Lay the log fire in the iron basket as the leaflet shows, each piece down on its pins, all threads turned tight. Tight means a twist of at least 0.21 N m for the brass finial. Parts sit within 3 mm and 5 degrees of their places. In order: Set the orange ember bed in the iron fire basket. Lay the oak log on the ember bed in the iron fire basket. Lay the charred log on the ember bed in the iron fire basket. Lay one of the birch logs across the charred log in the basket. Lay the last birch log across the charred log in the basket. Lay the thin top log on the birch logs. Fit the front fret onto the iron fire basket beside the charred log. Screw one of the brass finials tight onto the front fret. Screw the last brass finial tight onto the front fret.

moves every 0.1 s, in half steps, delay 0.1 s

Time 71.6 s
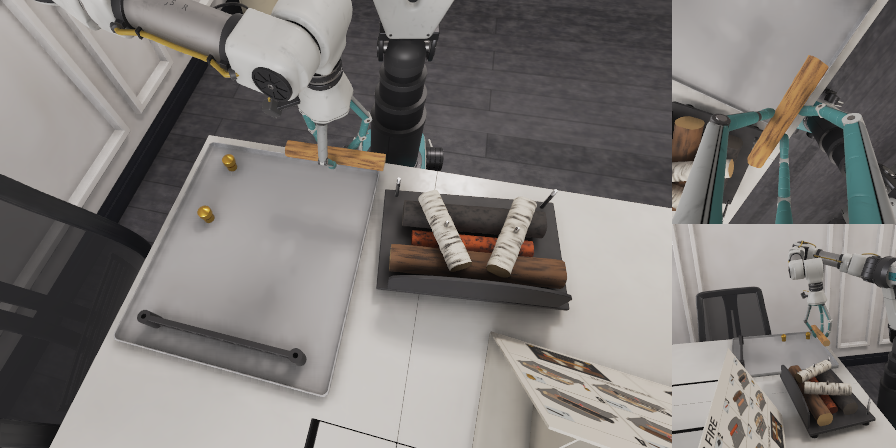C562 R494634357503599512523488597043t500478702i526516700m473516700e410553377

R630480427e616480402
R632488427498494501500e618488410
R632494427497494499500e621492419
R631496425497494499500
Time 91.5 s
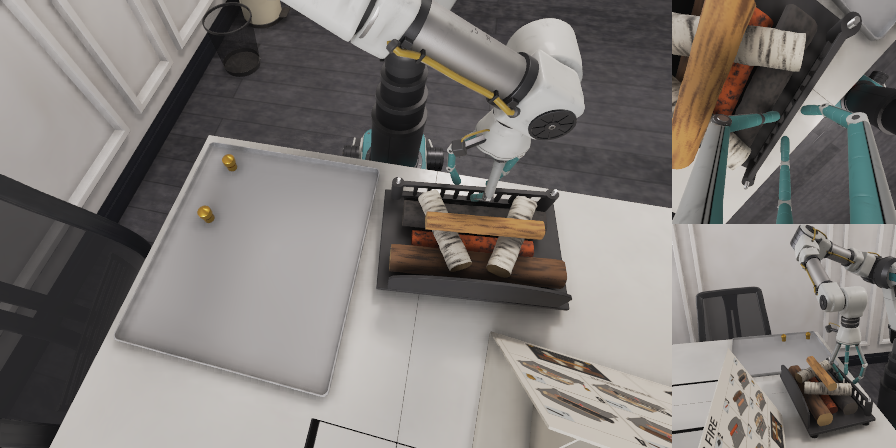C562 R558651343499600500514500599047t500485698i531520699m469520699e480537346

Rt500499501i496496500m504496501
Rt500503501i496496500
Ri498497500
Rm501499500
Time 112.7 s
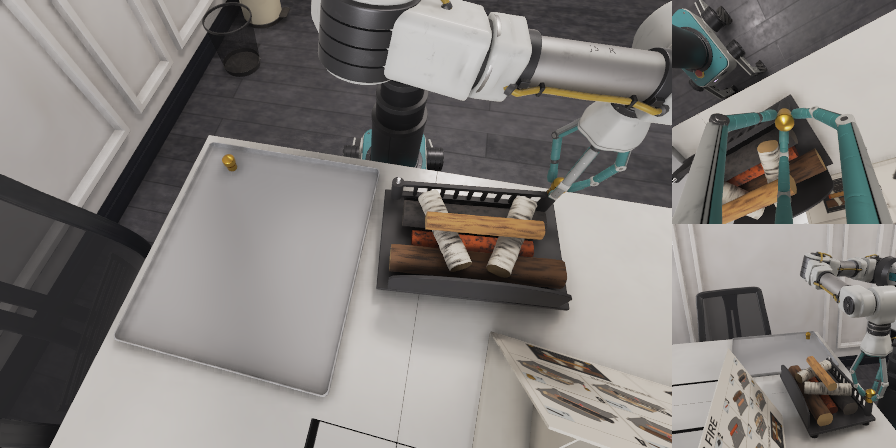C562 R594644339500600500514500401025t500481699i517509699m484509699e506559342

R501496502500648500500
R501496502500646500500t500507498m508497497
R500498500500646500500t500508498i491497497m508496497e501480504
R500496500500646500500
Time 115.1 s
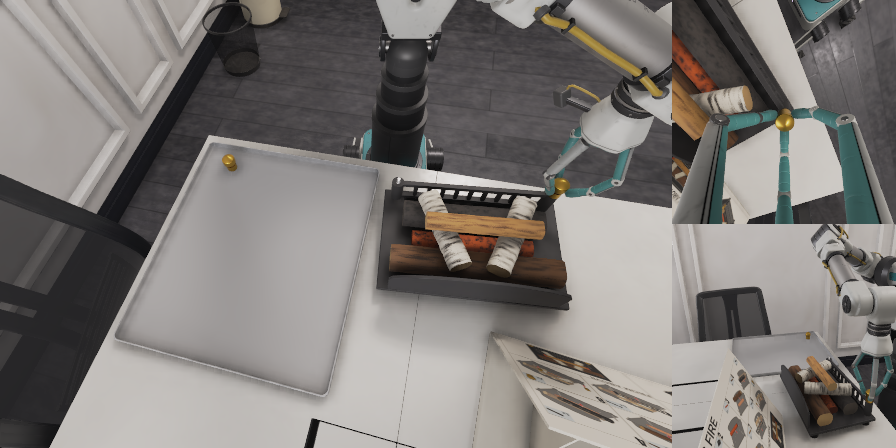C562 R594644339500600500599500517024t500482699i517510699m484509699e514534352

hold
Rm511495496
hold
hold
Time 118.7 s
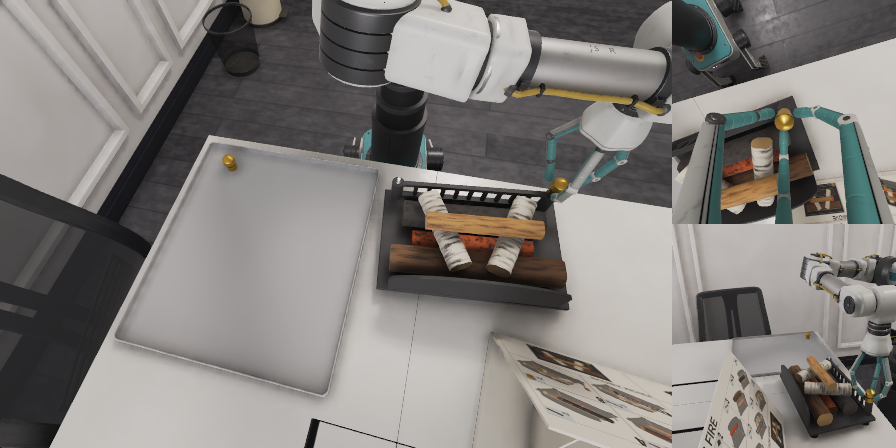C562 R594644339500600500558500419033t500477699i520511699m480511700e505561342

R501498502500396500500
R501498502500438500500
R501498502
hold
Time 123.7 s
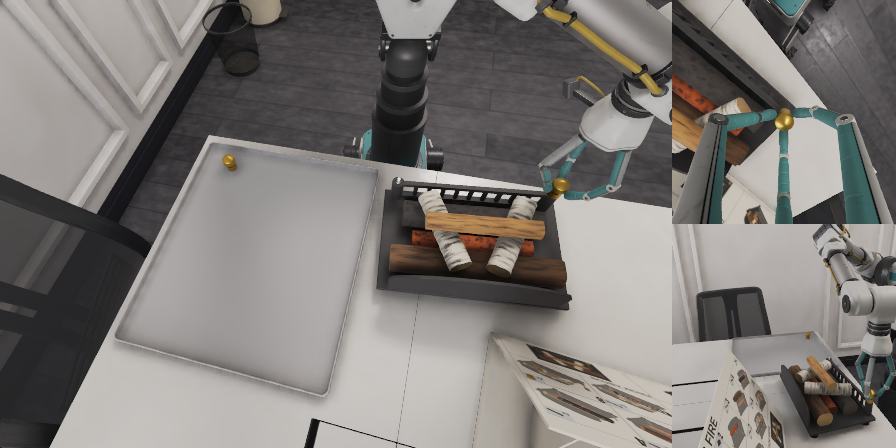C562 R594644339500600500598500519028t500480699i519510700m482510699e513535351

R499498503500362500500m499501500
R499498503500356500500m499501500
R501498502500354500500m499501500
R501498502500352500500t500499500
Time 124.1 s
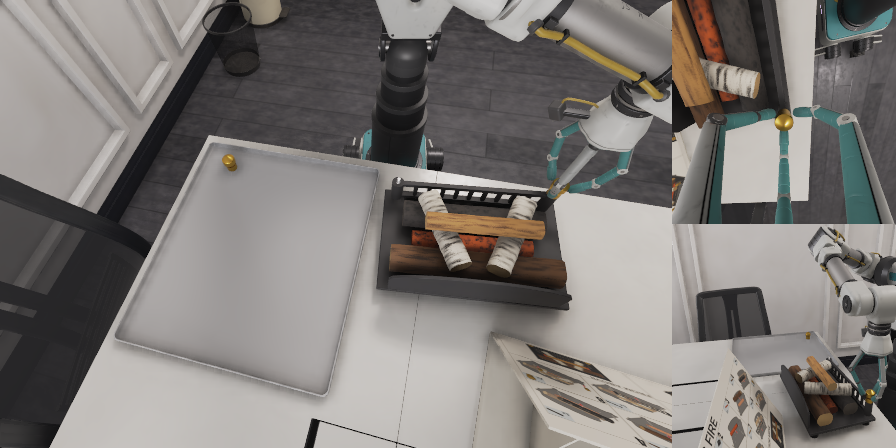C562 R594644339500600500566500575031t500479699i520511700m481511699e511539349

R501498502500352500500
R501498502500352500500i499501499
R501500502500352500500
R501498502500354500500
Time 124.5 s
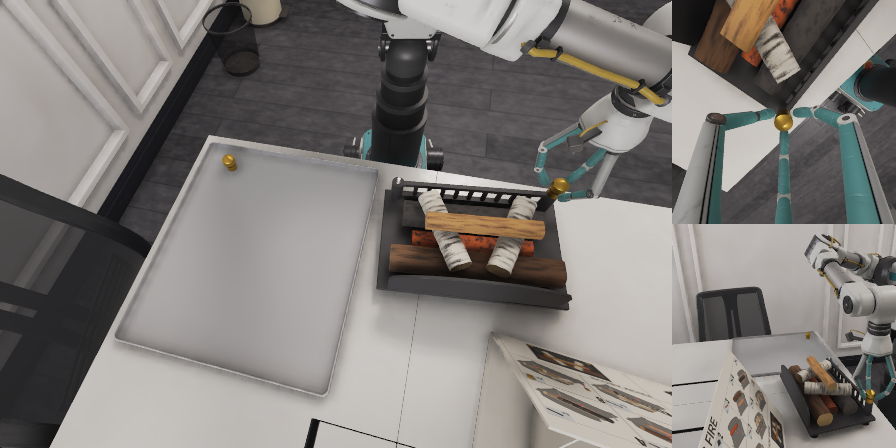C562 R594644339500600500484499599032t500478699i520511699m481511699e509546346

R501498502500354500500
R500498500500354500500
R501498502500352500500
R501498502500352500500
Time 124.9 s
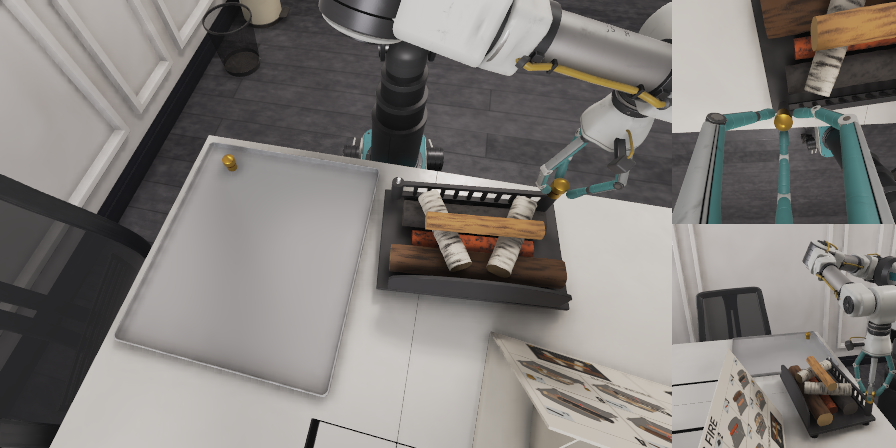C562 R594644339499600500425499567032t500478699i519512699m481511699e508550344

R501498502500352500500e494522494
R501498502500352500500
R501498502500352500500
R501498502502352499500
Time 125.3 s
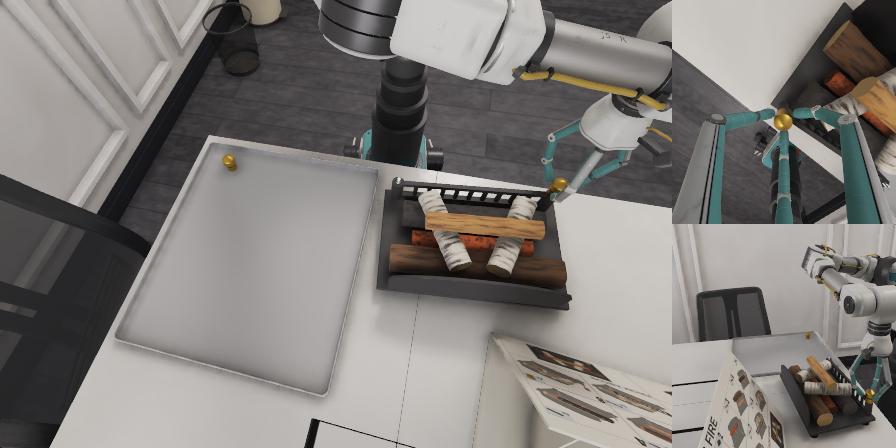C562 R594644339499600500400499494032t500478699i519512699m481511699e507554343

R501498502500352500500
R501498502500352500500
R501500502500352500500
R501500502500352500500
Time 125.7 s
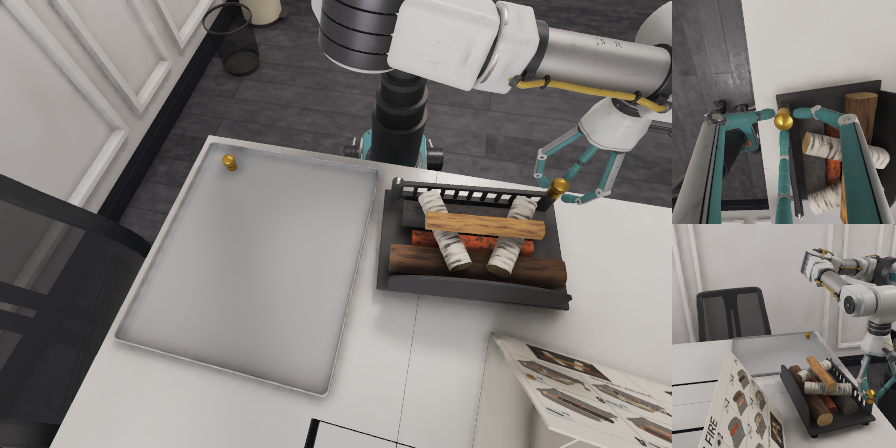C562 R594644339499600500434499425032t500478699i519512699m481511699e506557343

R501498502502352499500e495514497
R501498502502352499500
R501498502500354500500
R501498502500354500500
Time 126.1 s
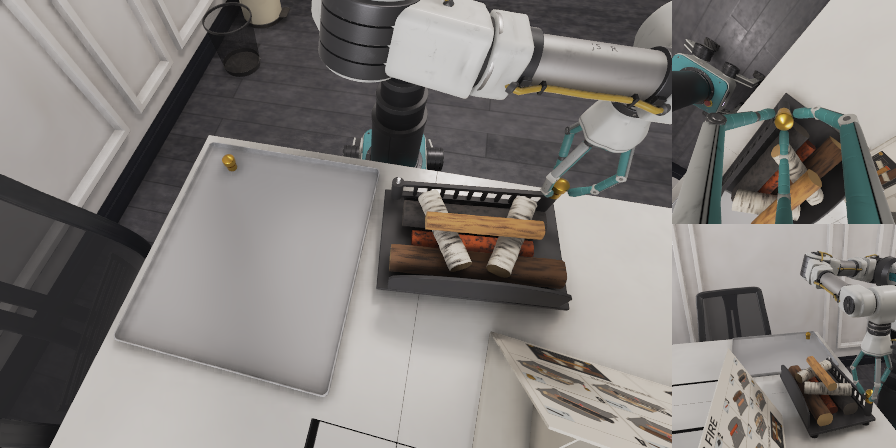C562 R594644339500600500507500400032t500478699i519512699m481511699e506560342

R501498502500360500500
R501498502500396500500
R501500502500438500500
hold
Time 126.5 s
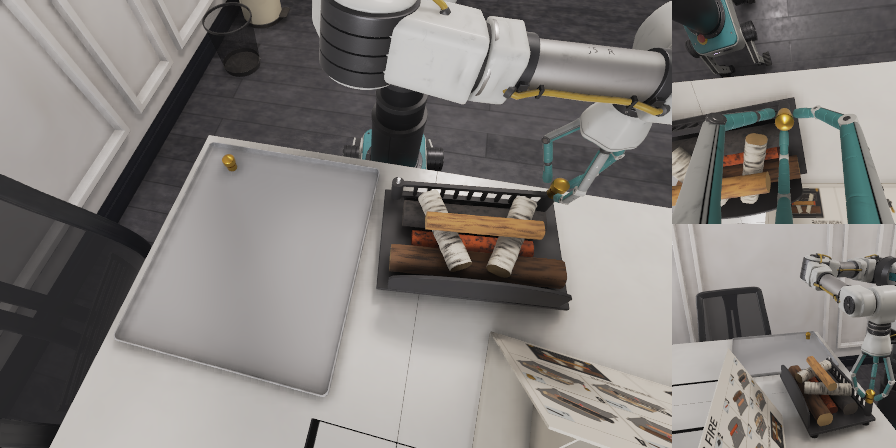C562 R594644339500600500568500427032t500478699i519512699m481511699e505562342

R501498502
hold
hold
R501498502500504500500t500502500i499499500m502499500
R501498502500514500500t500504500i497498500m504497500
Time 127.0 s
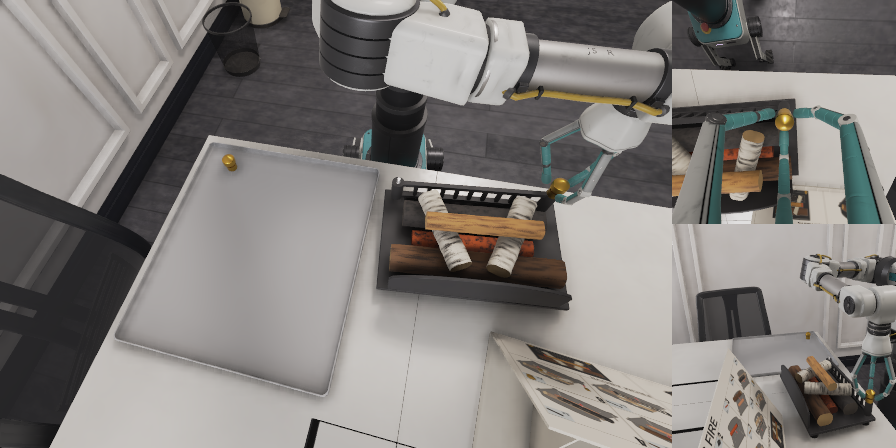C562 R594644339500600500573500432032t500478699i519512699m481511699e505562342

R501498502500552500500
R501498502500594500500t500504500i497498500m504498500
R501498502498626501500t500502500m503498499
R501498502498644501500t500506498i492496497m508495497
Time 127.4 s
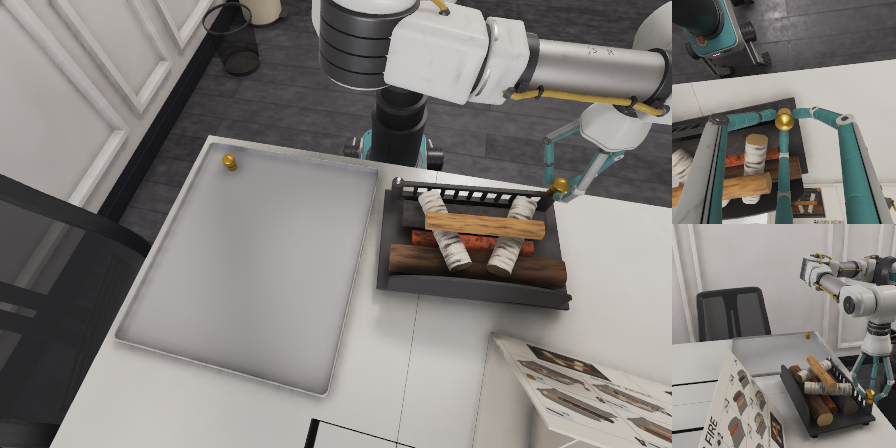C562 R594644339500600500557500418026t500481699i518510699m484510700e505562342

R501500502500650500500t500508497i489495496m510493496e505482503
R501498502500652500500i489496497m509494497
R500498500500652500500
R500498500500652500500m508494497
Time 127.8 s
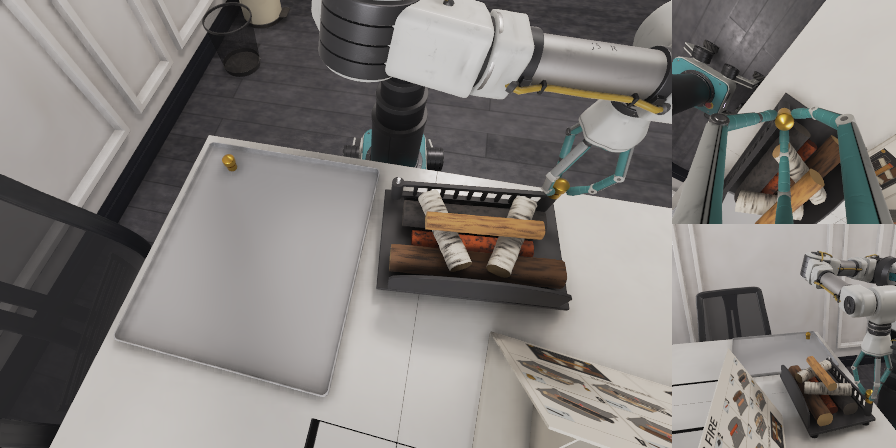C562 R594644339500600500484500401024t500482699i517509699m485509699e506559342

R500498500500652500500
R500498500498652501500
R500498500498654501500
R501498502498654501500
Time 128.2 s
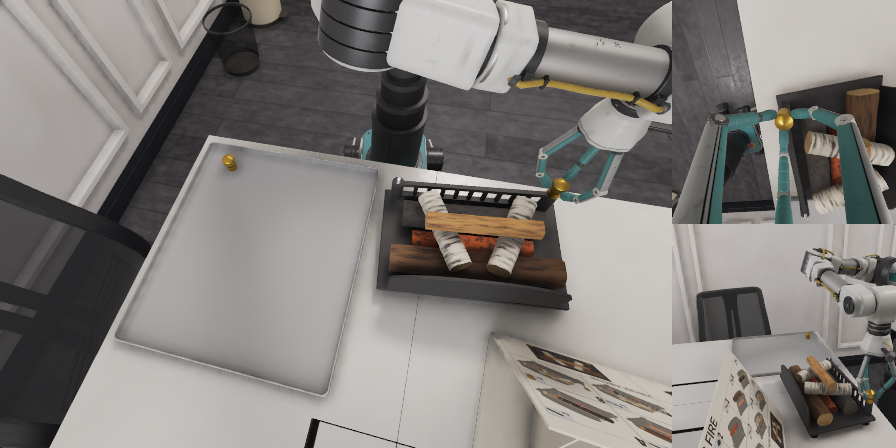C562 R594644339500600500418500443024t500481699i517509699m484508699e506556343

R500498500500654500500i492497497
R500498500500652500500e506476506
R500498500500652500500
R498498501498652501500
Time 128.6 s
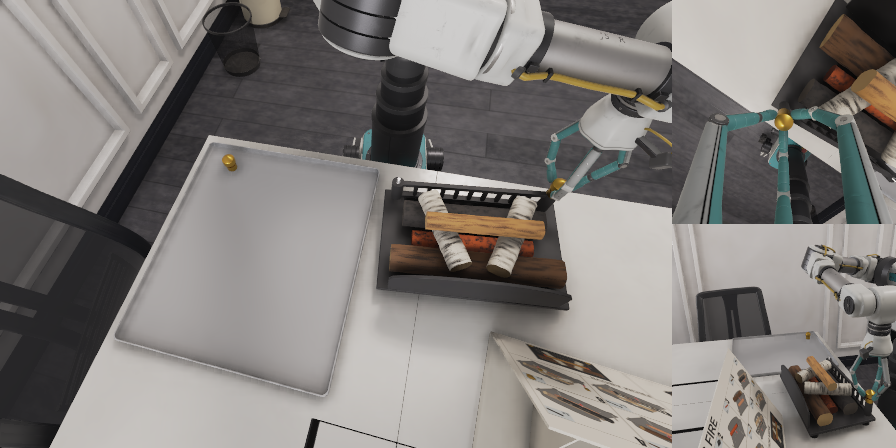C562 R594644339500600500402500521024t500481699i516509699m484508699e507553343

R498498501498652501500
R498498501498654501500
R499498503500654500500
R499496503500654500500
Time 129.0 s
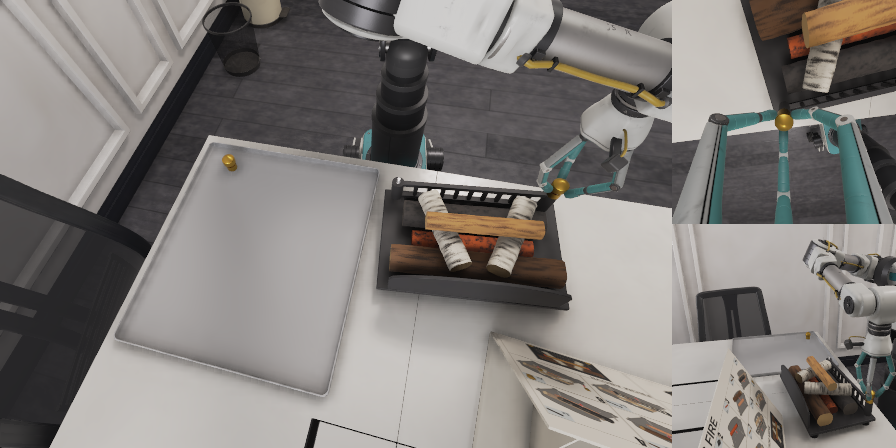C562 R594644339500600500448500585024t500482699i516510699m484509699e508549345

R499498503500652500500i493495497m511494496e512468511
R499496503500644500500
R499498503500608500500
hold
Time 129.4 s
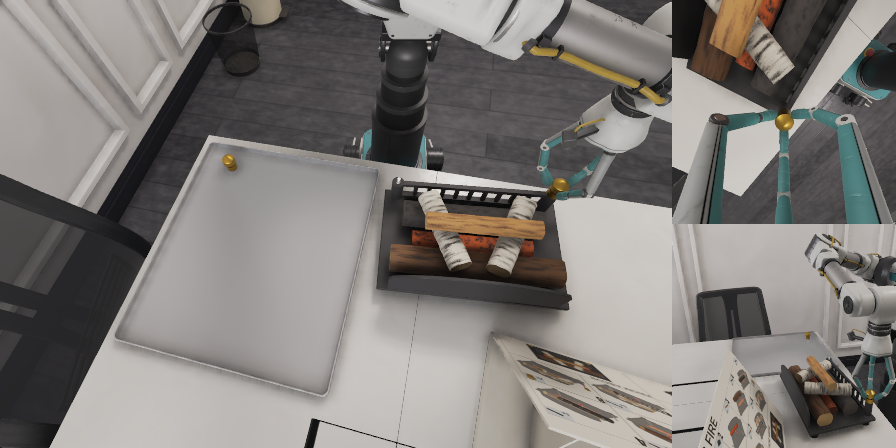C562 R594644339500600500534500594024t500482699i517509699m485510699e510543347

Ri490497498m508492497
hold
Ri489499498m507489497
hold
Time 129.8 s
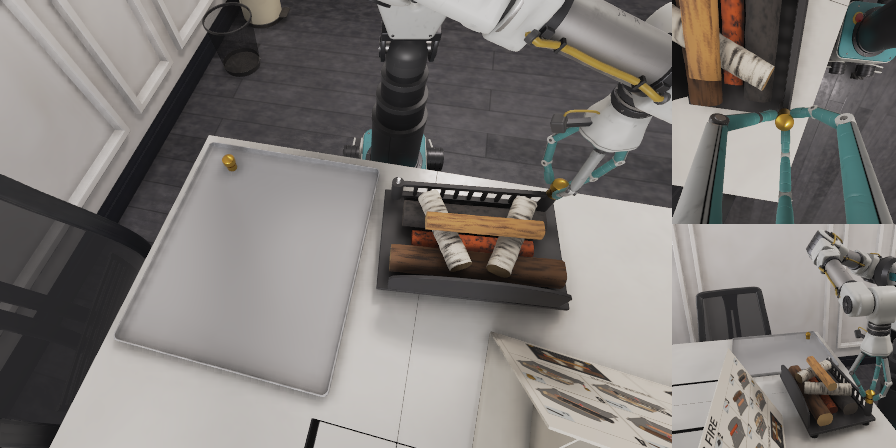C562 R594644339500600500551500586024t500482698i518507699m485511699e510542347

Rt500509498i486498496m511487495
R499498503500502500500t500518494i475491490m522481489
Rt500526490i465486484m532475483
R501496502500504500500t500526489i465486484m532475482
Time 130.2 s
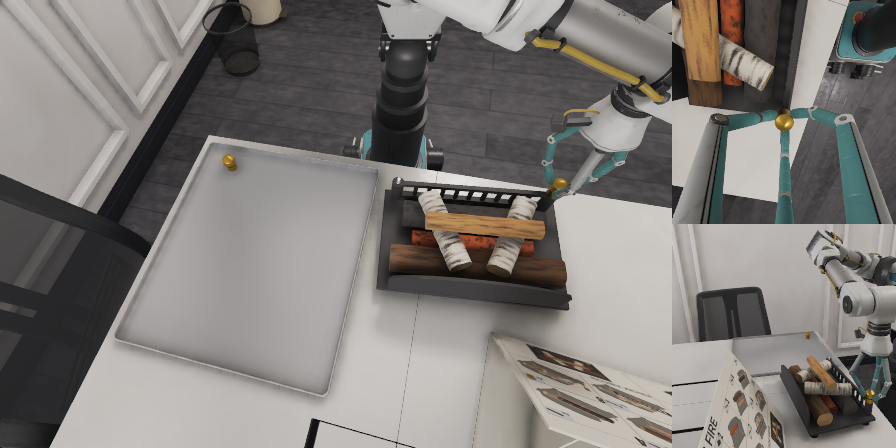C562 R594644339500600500551500586023t500483699i516508699m485511699e510542347

R501496502500506500500m532474482
R501496502500512500500t500525490
R501496502500520500500i464487484
R501496502498526501500
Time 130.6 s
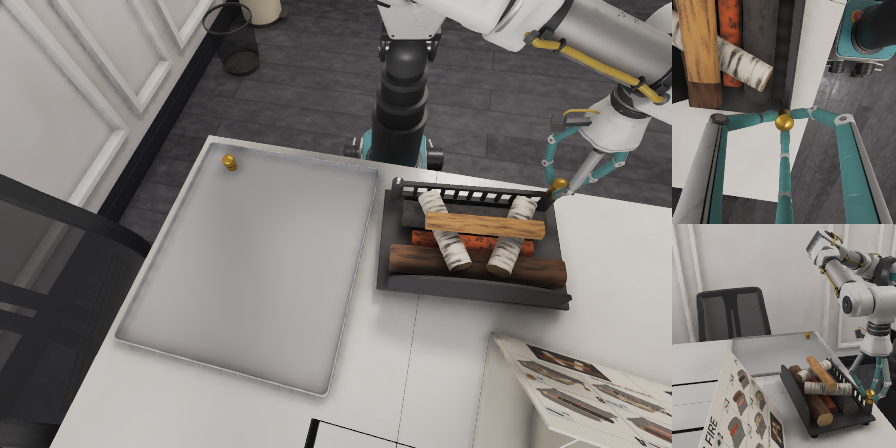C562 R594644339500600500554500584022t500484698i516508698m485511699e510542347

R501496502498530501500
R501496502500532500500i464488484m531472482
R501496502500532500500
R501496502500532500500
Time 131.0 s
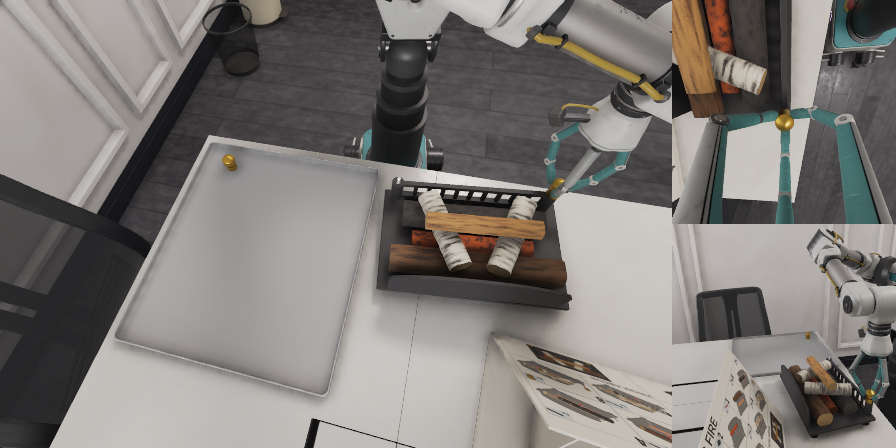C562 R594644339500600500565500576022t500484698i516508698m485511699e510541348

R501496502500530500500
R501496502500524500500i463489484m530471482
hold
Ri462490484m530470482
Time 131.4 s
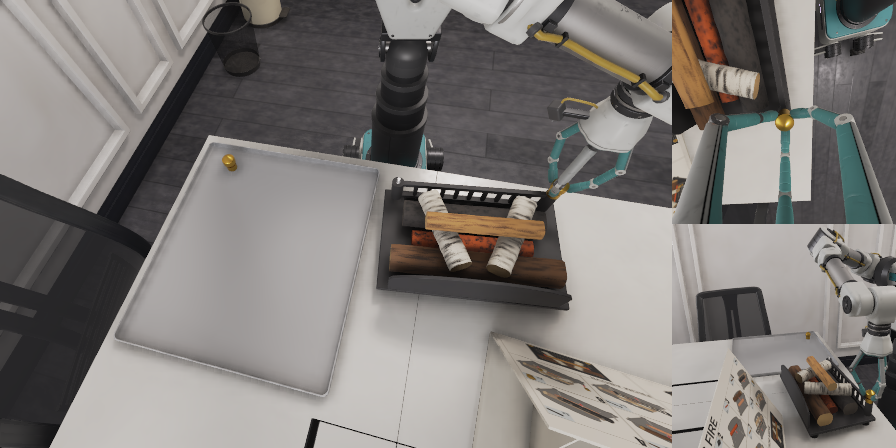C562 R594644339500600500576500565022t500484698i516507698m486511699e511540348

hold
hold
Ri461491484m530469482
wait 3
R501494502
Rt500525491i462491484m529468482
hold
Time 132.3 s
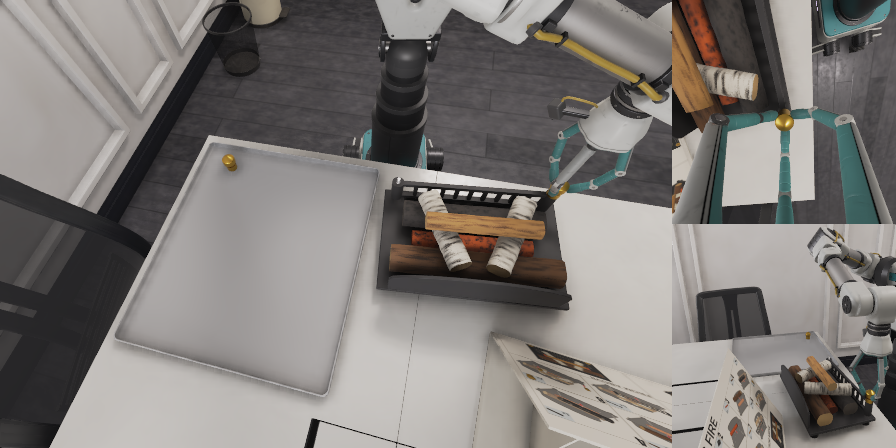C562 R594644339500600500577500563022t500484698i516508698m486511699e511540348

hold
R501496502498510501500
R501496502498520501500
R501496502500528500500
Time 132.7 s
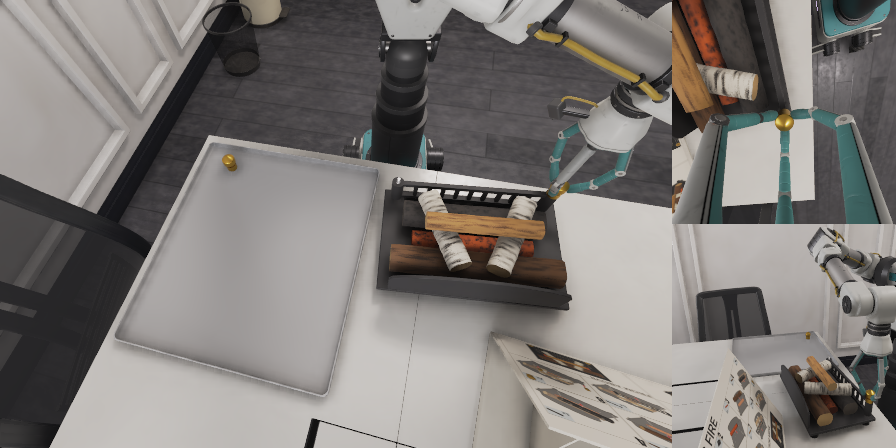C562 R594644339500600500578500563022t500483698i516509698m485510699e511540348

R501496502500532500500i462492484m529467481
R501496502500532500500
R501496502500530500500
R501496502500524500500
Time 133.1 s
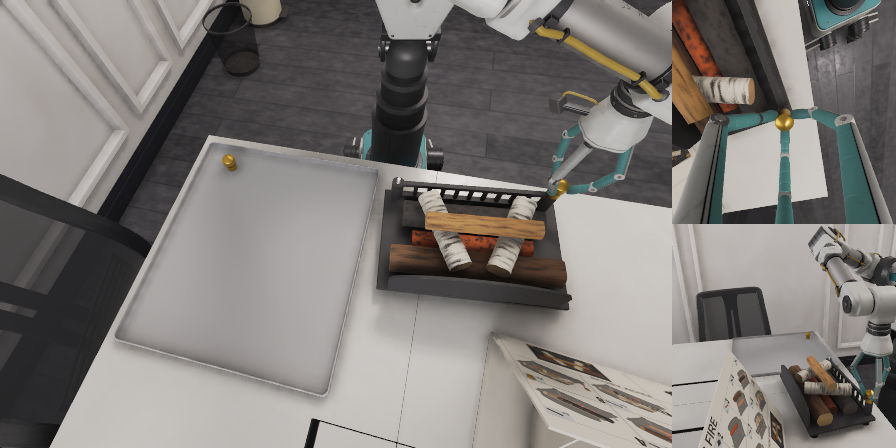C562 R594644339500600500587500549022t500483698i516508698m486510699e511538349

hold
Ri462494484m528466481
hold
hold
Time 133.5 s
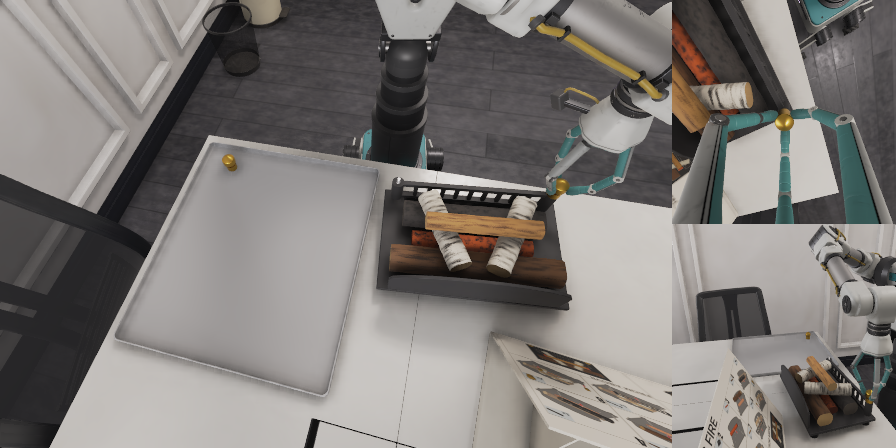C562 R594644339500600500590500543022t500483698i516509698m485510699e511538349

Rt500519493i473490489m525479487
Rt500506498i490498497m508491497
Rt500499500i500501500m499500500
Rt500499500i500501500m498500500
Rt500499500i501501500m498500500
Rt500498500i501501500m498500500
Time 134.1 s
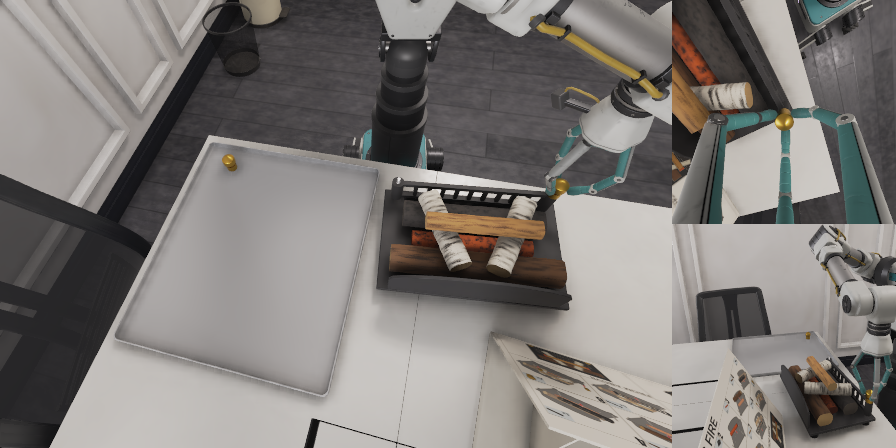C562 R594644339500600500591500542027t500481698i518509699m484512699e511538349

Rt500494500i504503500m494502500
Rt500493500i504504500m494502500
Rt500495501i504503500
Rm498500500
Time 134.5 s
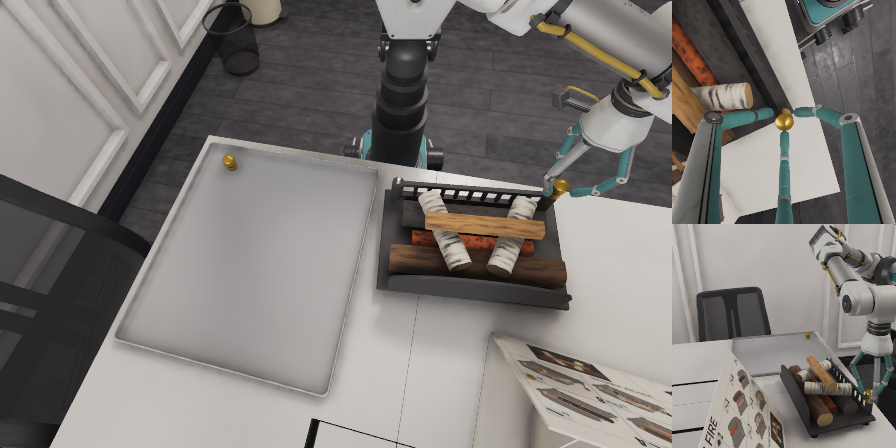C562 R594644339500600500591500542039t500474698i522513699m478514699e511538349

R501492502
R499464503
R490434503500496500500
R456424512500490500500
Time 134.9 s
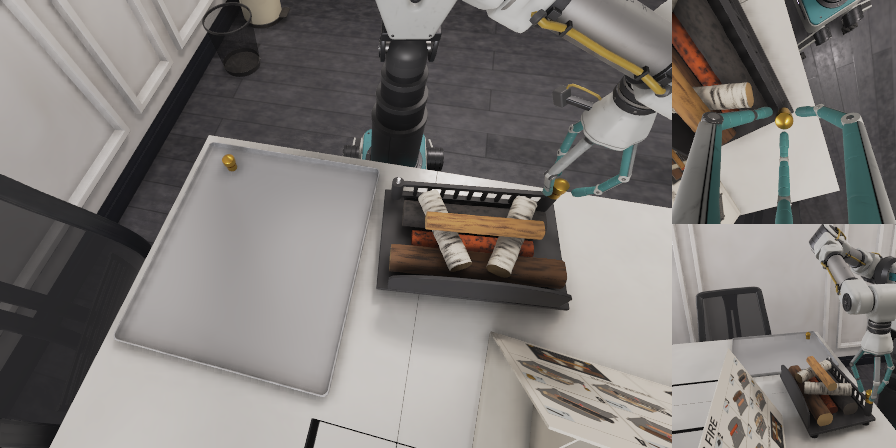C562 R594640339500600500591500542041t500473699i523513699m477514699e510536350

R414434521501482502500
R379456530501476502500
R360474534500472500500
R352486537500468500500
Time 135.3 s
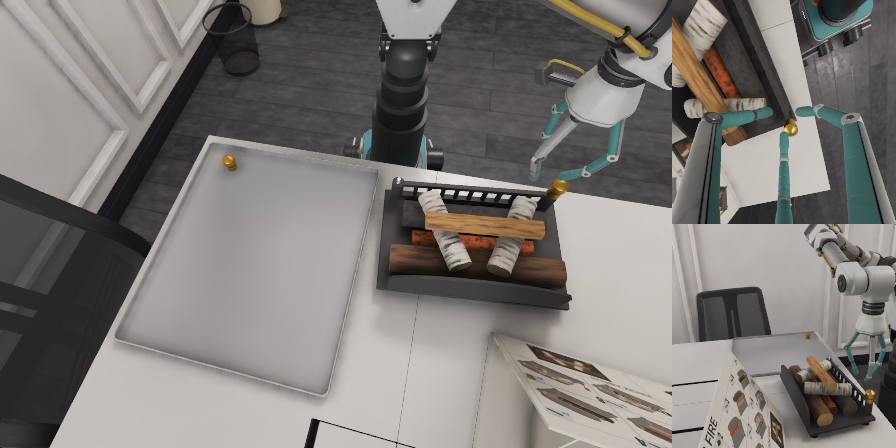C562 R581632342500600500587500550041t500473699i523513699m477514699e500530350

R350494537500464500500
R350496537501458502500
R350498537501454502500
R350498537501448502500e351502526
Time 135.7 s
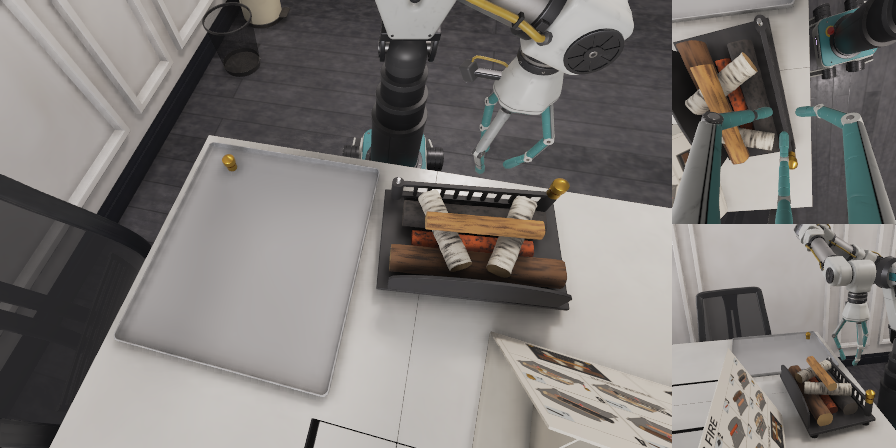C562 R555631348501600499573500568041t500473699i523513699m477514699e472526352

R350498537501444502500e352508535
R353498538501438502500e348516542
R353500538501434502500e346526551
R353500538501430502500e344534562
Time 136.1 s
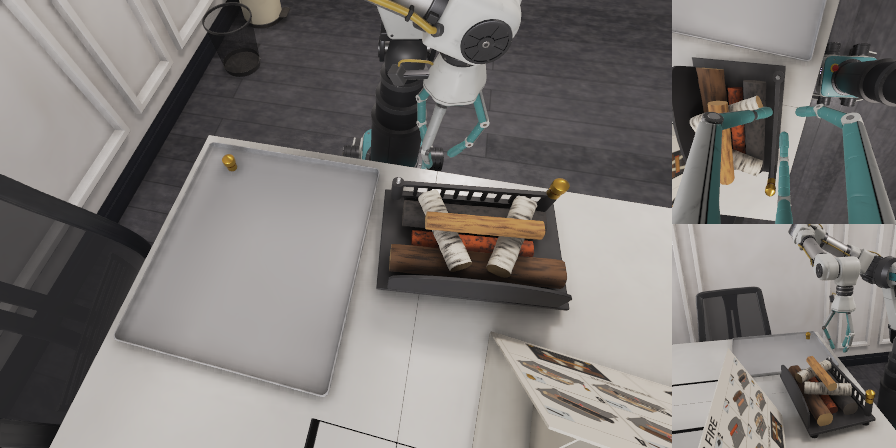C562 R534631353501600499552500586041t500473699i523513699m477514699e454526356

R352500537501428502500e343542575
R352498537501426502500e342548590
R352498537501424502500e347552605
R353500538501424502500
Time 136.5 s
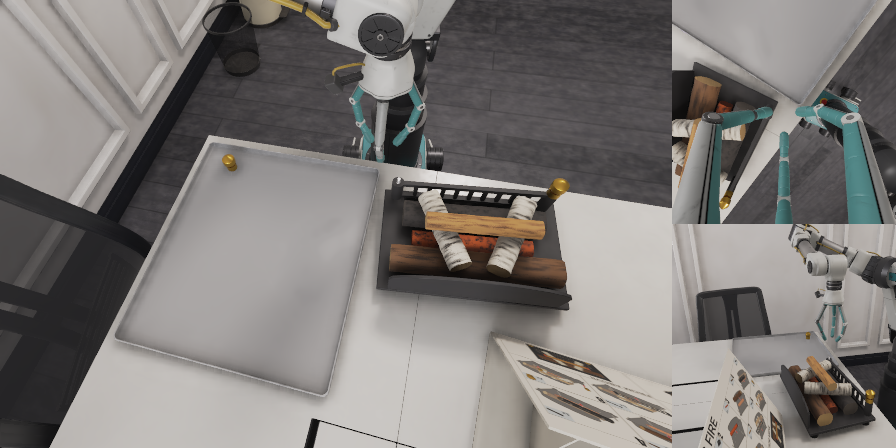C562 R508631359501600500511500599041t500473699i523513699m477514699e423533371

R353502538501426502500
R353502538501428502500
R352504537501432502500
R352506537501436502500e394592676
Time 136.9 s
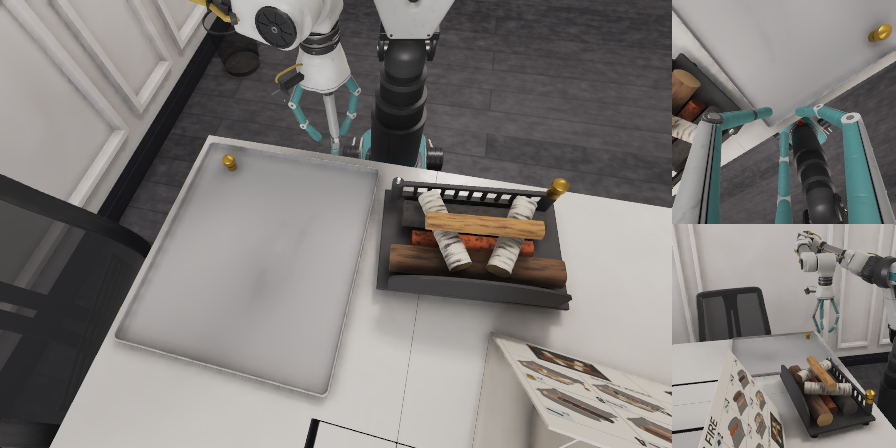C562 R488632364501600500477500597041t500473699i523513699m477514699e406542387

R352508537501440502500
R355510538499444503500
R355514538499448503500
R355518538499454503500
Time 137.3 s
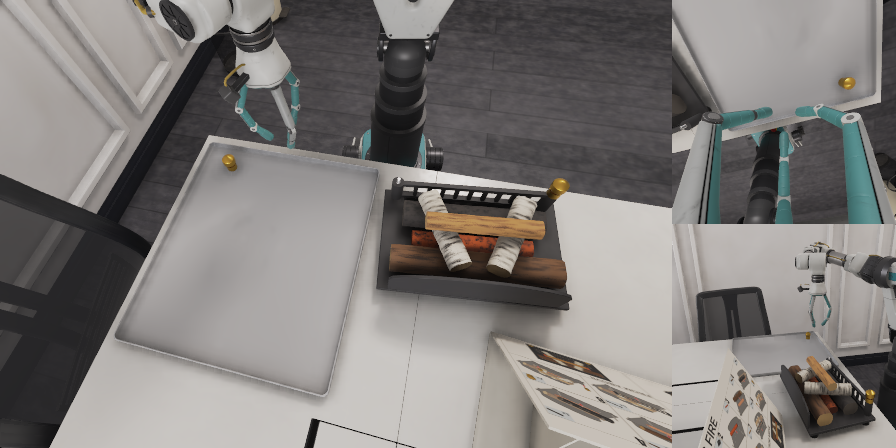C562 R464633369501600500447501585041t500473699i523513699m477514699e391557415

R357524537501460502500
R358534537501464504500e505616662
R364544535501468504500e518608643
R390556529501474502500e524586614
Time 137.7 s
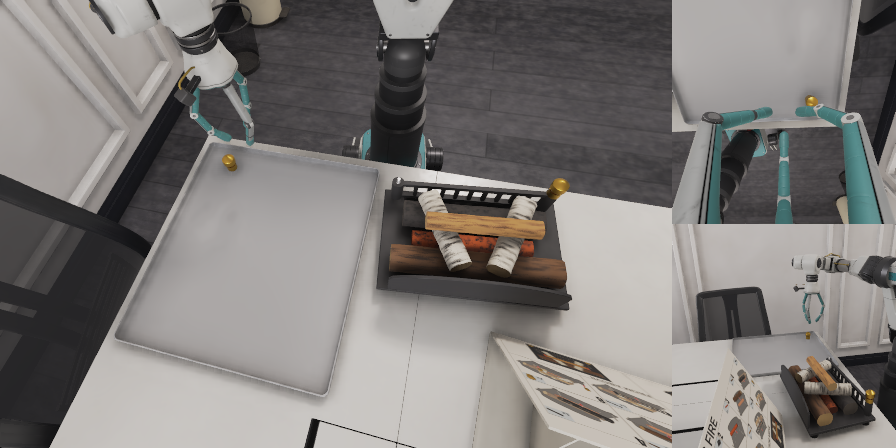C562 R441637375501600500430501572041t500473699i523513699m477514699e388575442

R419562524501478502500e522550583
R454550515e513518555
Re507504529
hold
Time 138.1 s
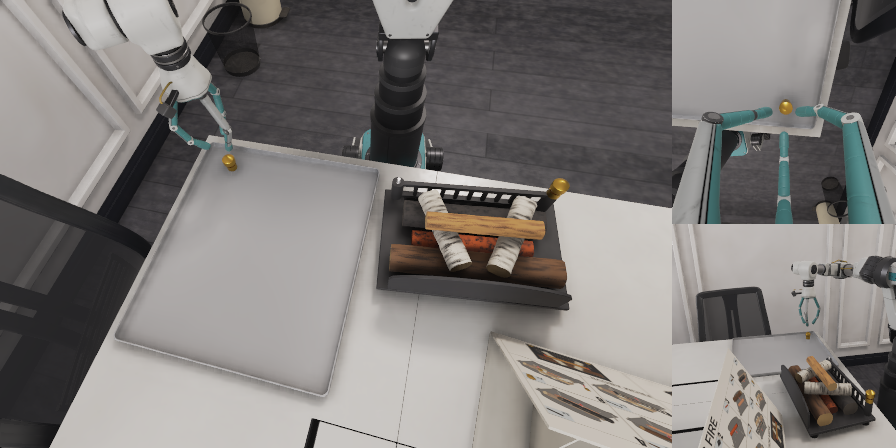C562 R429646378501600500423500564041t500473699i523513699m477514699e391585457

hold
R501498502
hold
hold
hold
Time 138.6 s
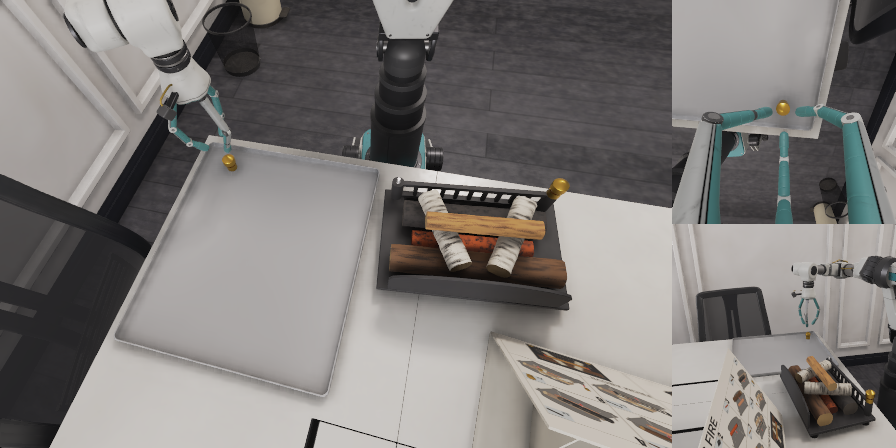C562 R428647378500600500422500563041t500473699i523513699m477514699e392585459

hold
hold
R504498501
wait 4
R504526501
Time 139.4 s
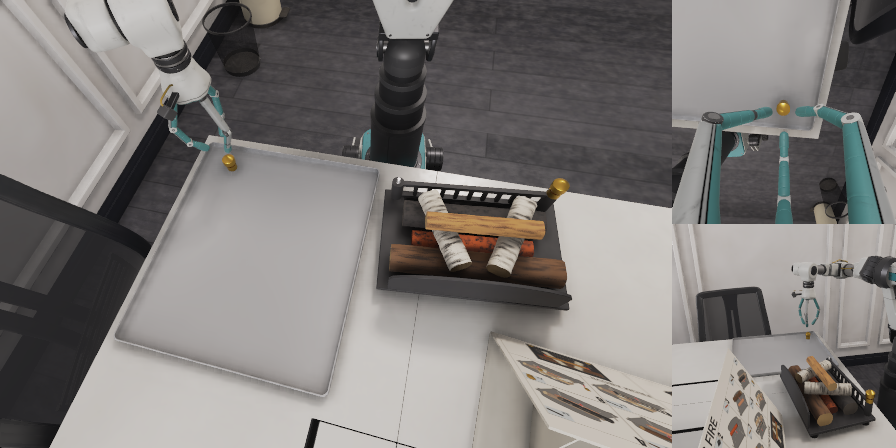C562 R428647378500600500423500563041t500473699i523513699m477514699e391585458

R505552503
R505574503
R503578503e504508511
R503566501
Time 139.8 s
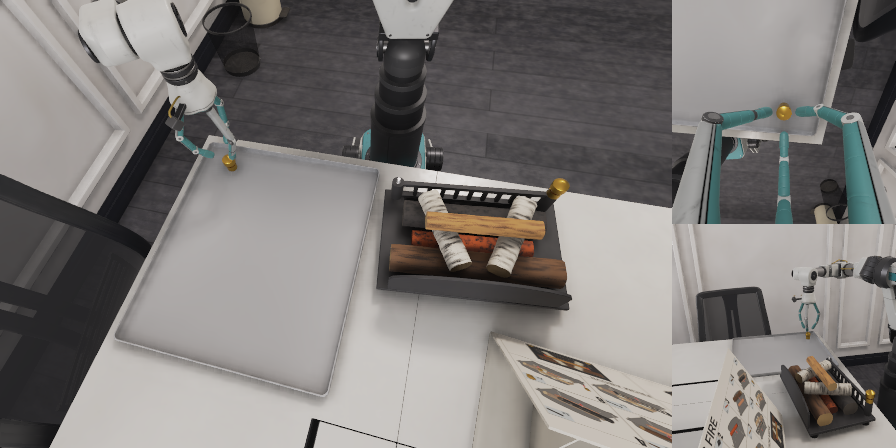C562 R429655378500600500423500563041t500473699i523513699m477514699e392584459

R503550503
R503530501
hold
R503504501
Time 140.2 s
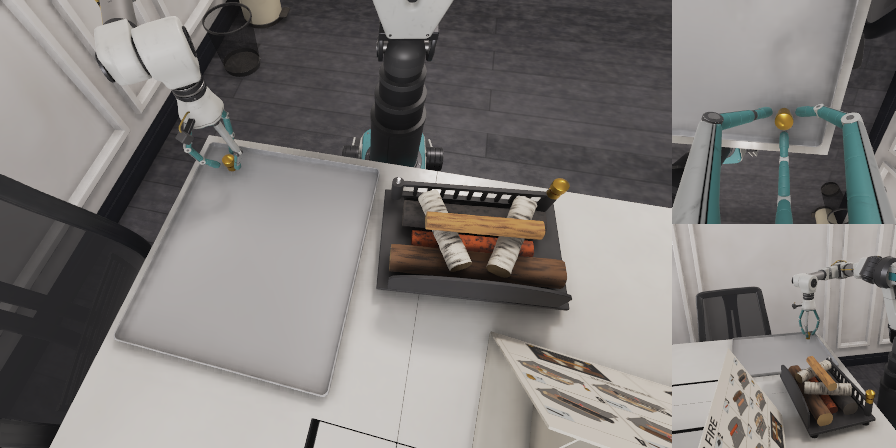C562 R429663379500600500423500563041t500473699i523513699m477514699e392585459

hold
hold
Rt500502500i499499500m502499500
Rt500508500i494497500m507496500
Rt500511500i491495500m510494500
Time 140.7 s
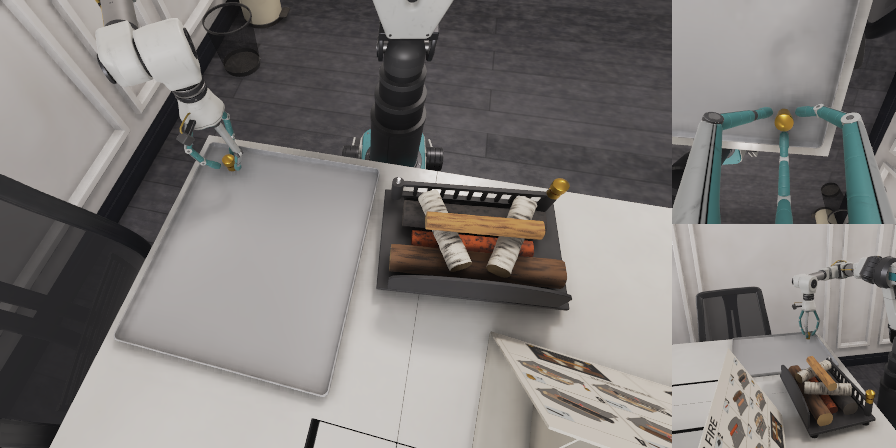C562 R429664379500600500423500563039t500475699i523513699m478513699e392585459

Rt500501500i499499500m502499500
Rt500505498i494496498m507496497
Rt500510497i487493496m513492495
R503494501t500513496i483491494m516490494
R503480501
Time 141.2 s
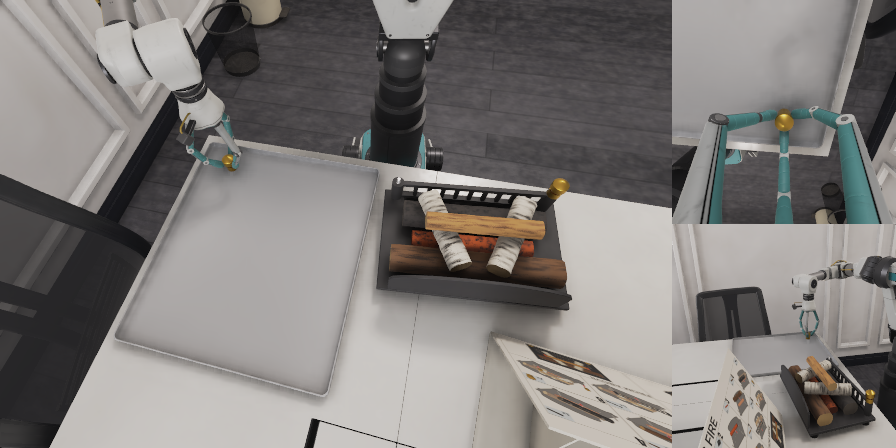C562 R429664379500600500423500563024t500482699i516509699m484509699e392585459

R504460501500498500500m516491494
R514430498500492500500
R529406493500480500500
R556396484500458500500
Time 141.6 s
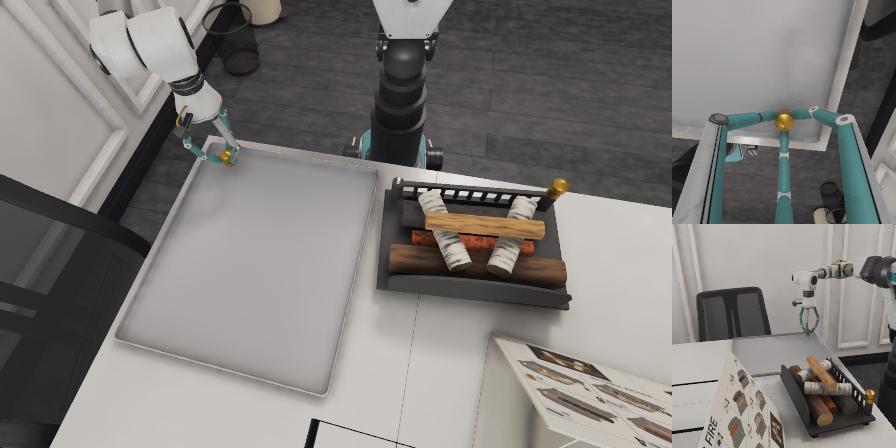C562 R429657378500600500421500562024t500482698i516510698m485509699e392584459

R583398478500436500500
R604414471500414500500
R614432470500398500500
R614452470500390500500
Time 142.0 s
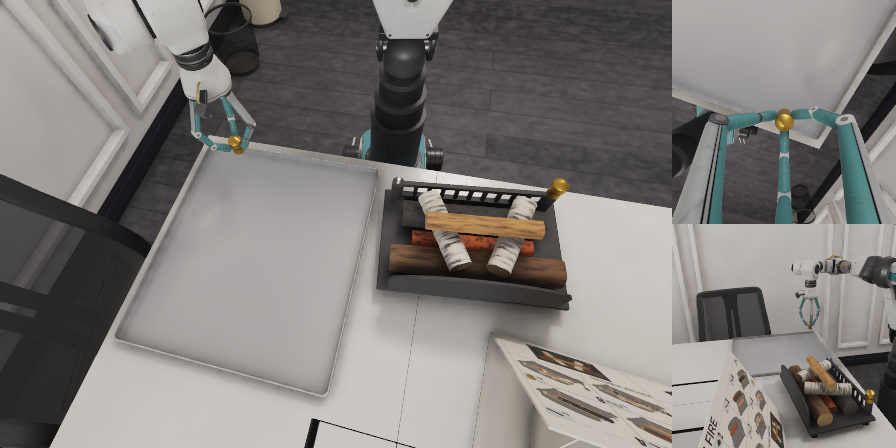C562 R441643374500600500405500532024t500482698i516510698m485510699e389578448

R607466472500386500500e504432379
R599478475500386500500
R591484477500386500500
R586488479500386500500
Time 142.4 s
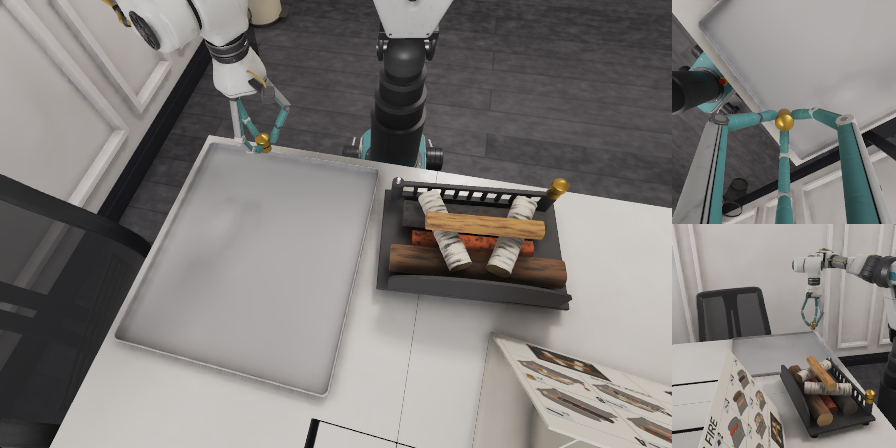C562 R457638370499600500404499472024t500482698i516510698m485510699e388566427

R582490480499386498500
R579492479499384498500
R579494479499384498500
R579496479500384500500e542446413
